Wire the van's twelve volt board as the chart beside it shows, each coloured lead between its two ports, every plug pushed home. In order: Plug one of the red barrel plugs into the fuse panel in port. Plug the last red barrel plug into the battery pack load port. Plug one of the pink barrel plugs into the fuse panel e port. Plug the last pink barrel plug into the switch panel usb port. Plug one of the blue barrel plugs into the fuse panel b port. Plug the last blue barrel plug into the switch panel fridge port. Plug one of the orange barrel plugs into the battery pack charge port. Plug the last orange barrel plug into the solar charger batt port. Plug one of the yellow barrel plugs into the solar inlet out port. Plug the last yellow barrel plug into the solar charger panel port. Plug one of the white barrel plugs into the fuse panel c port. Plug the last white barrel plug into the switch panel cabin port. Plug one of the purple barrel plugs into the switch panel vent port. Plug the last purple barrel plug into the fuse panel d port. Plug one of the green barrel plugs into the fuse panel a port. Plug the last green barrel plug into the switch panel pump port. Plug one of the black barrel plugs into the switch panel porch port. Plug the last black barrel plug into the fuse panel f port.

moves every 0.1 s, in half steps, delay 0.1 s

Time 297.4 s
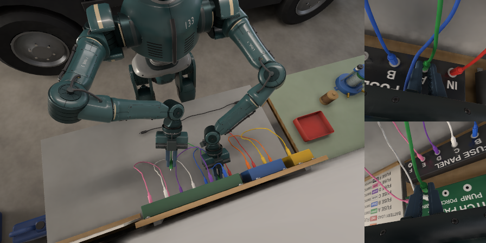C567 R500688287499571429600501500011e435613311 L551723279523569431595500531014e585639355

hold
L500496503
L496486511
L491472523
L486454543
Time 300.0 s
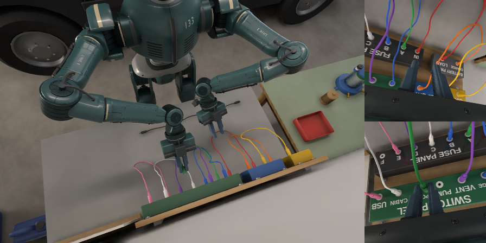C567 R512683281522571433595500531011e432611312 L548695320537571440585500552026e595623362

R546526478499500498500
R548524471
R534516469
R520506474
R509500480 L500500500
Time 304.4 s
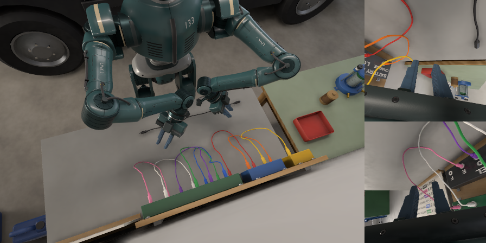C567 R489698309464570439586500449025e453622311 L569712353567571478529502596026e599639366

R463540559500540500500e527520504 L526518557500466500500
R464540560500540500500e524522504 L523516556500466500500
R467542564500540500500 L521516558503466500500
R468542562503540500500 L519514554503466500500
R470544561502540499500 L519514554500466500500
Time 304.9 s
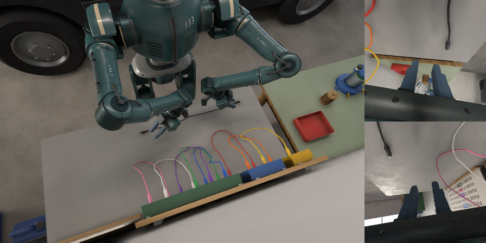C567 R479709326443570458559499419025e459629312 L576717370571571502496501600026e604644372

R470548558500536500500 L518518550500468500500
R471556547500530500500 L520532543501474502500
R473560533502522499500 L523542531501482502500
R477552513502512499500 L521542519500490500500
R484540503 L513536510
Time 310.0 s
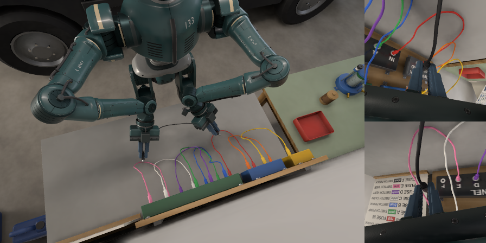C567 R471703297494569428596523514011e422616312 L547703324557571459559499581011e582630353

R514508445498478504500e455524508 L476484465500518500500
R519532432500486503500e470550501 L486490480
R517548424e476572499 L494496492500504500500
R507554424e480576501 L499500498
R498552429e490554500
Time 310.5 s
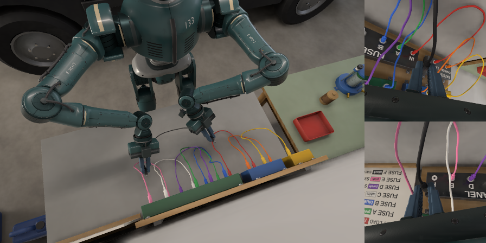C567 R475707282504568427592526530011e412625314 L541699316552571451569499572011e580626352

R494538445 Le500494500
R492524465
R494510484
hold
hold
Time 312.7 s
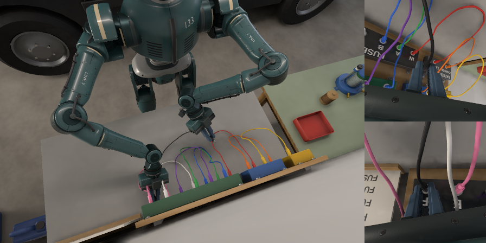C567 R484723258505569428592526531011e424638311 L541699317552571451569499572011e579625352

R502500499
hold
hold
R502498499
R500500500500500500500
hold
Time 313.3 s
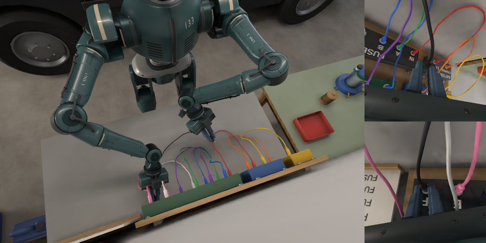C567 R484723258505568426592525530011e424639311 L541699316552571452569499572011e579625352

hold
hold
R500500500500500500514
hold
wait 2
R499496506
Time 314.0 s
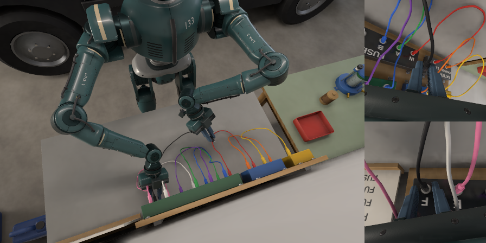C567 R484723258505567426592525530025e424639311 L541699316552571452569499572012e579625352

R500486516
R498468533
R498448554
R496434571
R494426580
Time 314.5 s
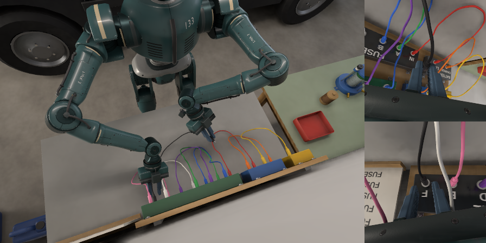C567 R484717264506567426592525530025e420635311 L541700316552571452569499572012e579625352

R492424582 L497498497500502500500
R491424577500502500500 L490494490501504502500
R485428567502506496500 L477484478500510503500
R473436546504512492500 L459472459498520501500
R459442526504518489500 L442460442500528500500
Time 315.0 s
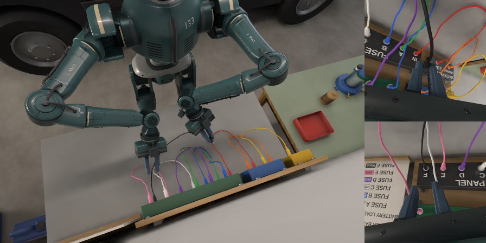C567 R481697284505568427593524529025e413625314 L539698314549571450571500570012e578624352

R448448512504522486500 L429454429500534500500
R441452504504524483500 L424448423498534501500
R436454501504524483500 L421448423500536500500
R438458500503522485500e436488545 L425452424500534500500
R445464499501520486500 L436464426500530500500
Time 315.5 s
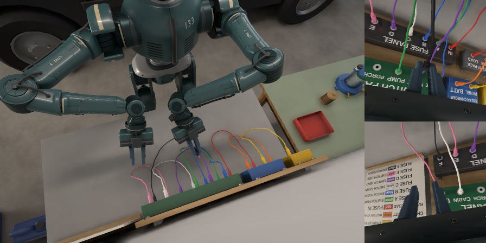C567 R468684288501570429599511511025e396621322 L521686296534571438588500547012e570618349

R460472499500516490500 L458482433498522501500
R477484498501510494500 L479498450498514501500
R490492498 L495508468
R497498500 L501506486500502500500
hold
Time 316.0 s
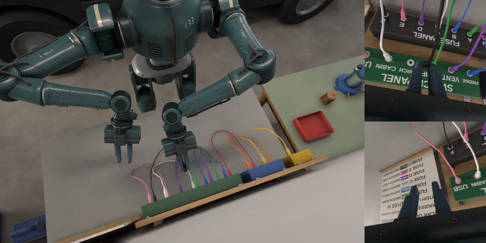C567 R459677288498571429600502500025e387620329 L512682282522571433595500531012e564618348

hold
hold
L500500500
L499500498
L494506489
L485514479
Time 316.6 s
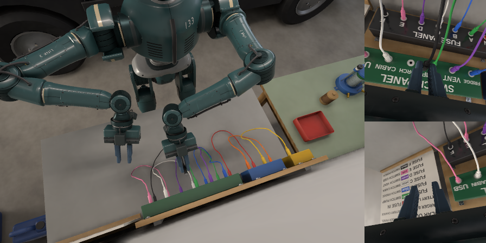C567 R459677288498571429600503500025e387620329 L512682281522571433595500531012e564618348

L480524462497500500500
L477526449
L483520451497502500500
L497510461
L504502473
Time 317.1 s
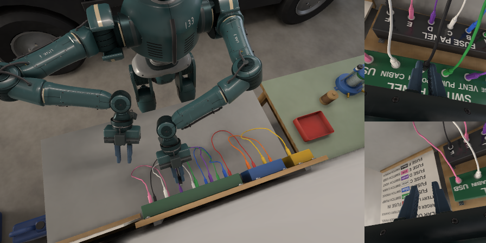C567 R459677288498571429600503500025e387620329 L507687271523570432595500531012e556624346

L506500479
L510498474
L515494465497500500500
L513492466
L511492473
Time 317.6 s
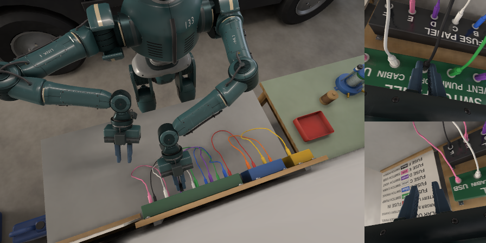C567 R459677288498570429600503500025e387620329 L509688266522571433595500531011e554626345

L506494485
L501496492494500499500
L499498496
hold
hold
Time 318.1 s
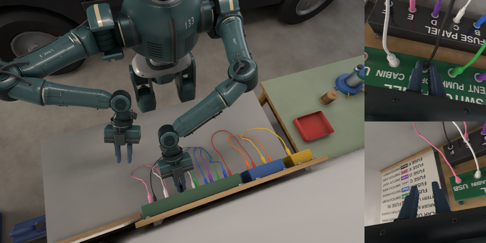C567 R459677288498571429600503500025e387620329 L509688265522570433595500531011e554626345

L500500500500500500500
hold
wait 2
R500500500500500500515 L500500500500500500529
hold
hold
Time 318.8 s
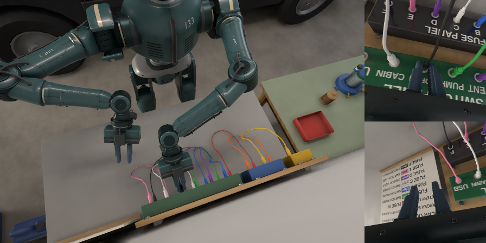C567 R459677288498571429600503500025e387620329 L509688265523570432595500532011e554626345

hold
hold
hold
L498498501
L496488508
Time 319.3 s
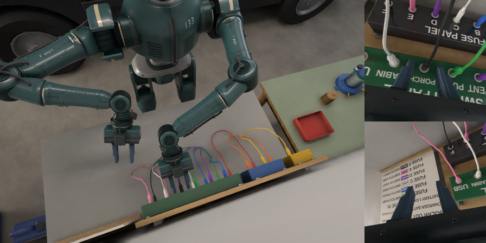C567 R459677288498571429600503500040e387620329 L509688265523570432595500532040e554626345

L495476519
L502466537
R499498498 L518462553500496500500
R497496497500502500500 L544470560500492500500
R495496497499504498500 L566480565500490500500
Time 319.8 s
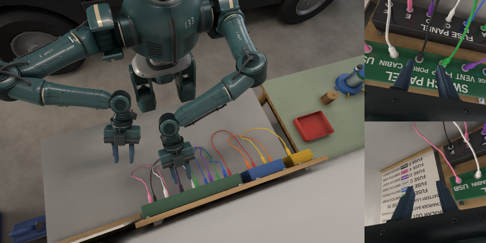C567 R458677287498571429600503500040e387620329 L511680274523570432594500533040e559620346

R495496497 L582490565500488500500
R495496497500504500500 L589492564502486499500
R495494494502504499500 L590494563503486500500
R495494494 L592494564503486500500
R495494497500502500500 L592494564501486502500
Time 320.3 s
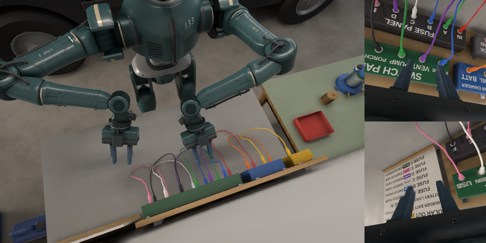C567 R457676286496571429600501496040e386620330 L532677290530570435591500542040e578613354

R493494498500504500500 L592494564500486500500
R493494498499504498500 L589494564502486499500
R493496498499504498500 L592494564502486499500
R494496499 L588494563503486500500
R493494501502502499500 L589494564501486502500
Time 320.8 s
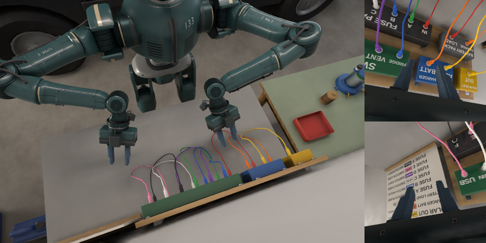C567 R455675286495570429600501494040e385620331 L553676305537570439586500552040e597610368

R491494502502504499500 L589494564501486502500
R493494504 L589492564500486500500
R493496504500504500500 L585494562502486499500
R491496505 L585494562503486500500
R489494506499504498500 L582494559501488502500
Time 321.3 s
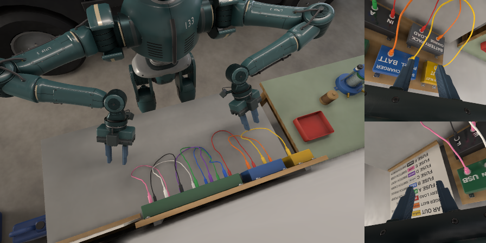C567 R453673286493571430600500490040e384620332 L579674324544571445578500563040e614611390

R492494506 L574494553500490500500
R495496504500504500500 L556494540500492500500
R496498501 L533498525500494500500
L515500511
hold
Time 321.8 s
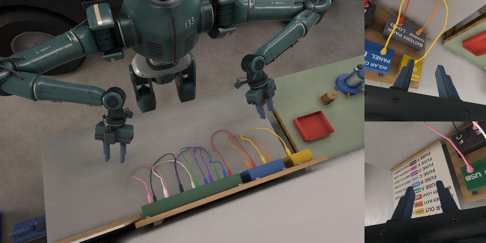C567 R452672287492571430599500488040e383620333 L594672334548571448573500568040e622617412

hold
hold
hold
hold
hold
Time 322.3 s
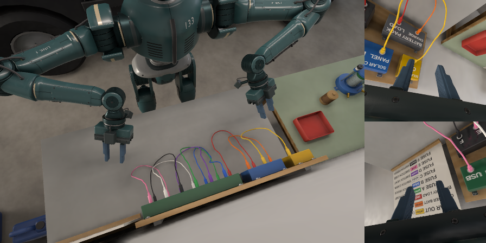C567 R452672287492571430599500488040e382620334 L594672334548571448573500568040e622617413

hold
hold
hold
hold
hold
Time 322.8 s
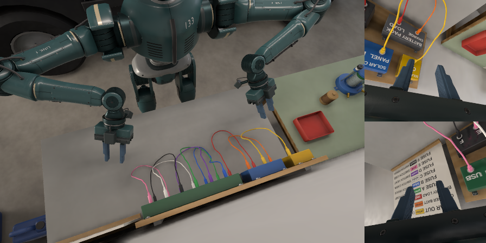C567 R452672287492571430599500488040e382620334 L594672334548571448573500568040e622617413

done
